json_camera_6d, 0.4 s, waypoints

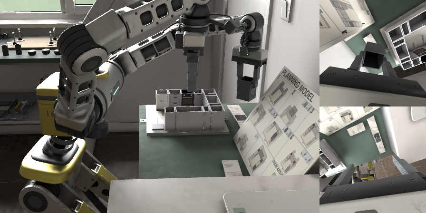R 83 -69 966, 0 92 40, -12 39 -91, 110. L 306 -84 1369, 1 92 40, -76 -25 60, 48. Base. Camera 648, 0 -92 -40
{"right": {"position": [0.083, -0.069, 0.966], "rotation": [0.992, 0.047, -0.114, -0.123, 0.393, -0.911], "gripper": 0.110}, "left": {"position": [0.306, -0.084, 1.369], "rotation": [-0.650, 0.310, -0.693, -0.759, -0.249, 0.601], "gripper": 0.048}, "base": [0.000, 0.000, 0.000]}

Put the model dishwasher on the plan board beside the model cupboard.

{"right": {"position": [0.082, -0.069, 0.966], "rotation": [0.992, 0.046, -0.114, -0.123, 0.393, -0.911], "gripper": 0.110}, "left": {"position": [0.204, -0.092, 1.362], "rotation": [0.039, 0.397, -0.917, -0.999, 0.018, -0.035], "gripper": 0.042}, "base": [0.000, 0.000, 0.000]}
